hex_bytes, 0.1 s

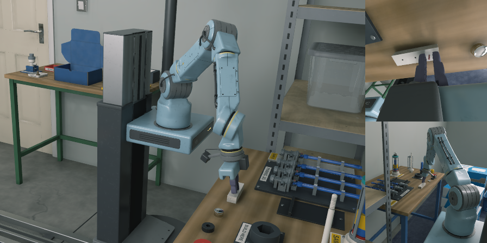R 194 533 1035, 20 98 -7, -36 1 -93, 12. Base. Camera 566, 2 31 95, 100 -7 0

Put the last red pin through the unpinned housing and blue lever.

800800800800800800D42800800800
